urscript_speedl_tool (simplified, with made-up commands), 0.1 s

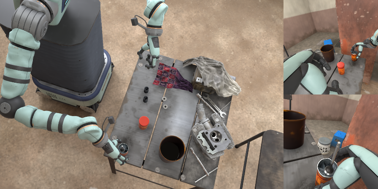R -4 1146 221, 47 86 20, 38 1 -93, 62, tips 12 2 105, 18 77 105, 3 77 105. L 66 965 523, -46 83 -31, -54 1 84, 17, tips 14 -19 91, 14 -60 92, 5 -37 62. Camera 1198, 6 92 38, 100 -6 0

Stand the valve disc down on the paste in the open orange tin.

right: speedl(in_tool([-0.003, -0.014, -0.137, 0.00, 0.00, 0.00]), a=5)
right: rq_move(53)
right: set_thumb([0.000, 0.000, 0.000])
right: set_index([0.000, 0.000, 0.000])
right: set_middle([0.000, 0.000, 0.000])
left: speedl(in_tool([0.000, 0.000, 0.000, 0.00, 0.00, 0.00]), a=5)
left: rq_move(202)
left: set_thumb([0.000, 0.000, 0.000])
left: set_index([0.000, 0.000, 0.000])
left: set_middle([0.000, 0.000, 0.000])
